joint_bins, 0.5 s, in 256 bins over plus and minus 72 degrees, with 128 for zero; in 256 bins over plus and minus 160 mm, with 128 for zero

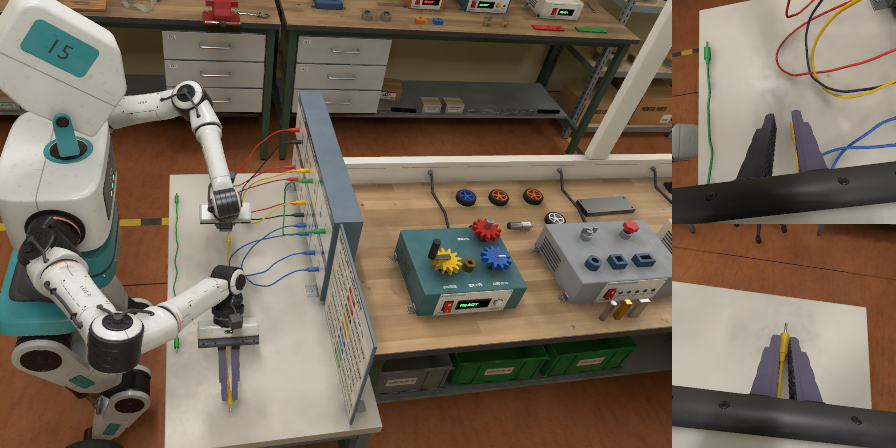R joints 116 61 -129 116 -107 99 -37, 397 -450 43, -2 -57 -82, -100 2 0, 11. L joints 110 -6 -115 82 -72 102 -12, 414 63 69, 1 57 -82, 100 -3 0, 22. Torso joints 319. Base. Camera 350 -1102 1204, 23 69 -68, 97 -19 13

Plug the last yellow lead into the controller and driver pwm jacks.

128 128 128 128 128 128 128 0 118 123 122 121 120 121 125 44 128 128 128 128
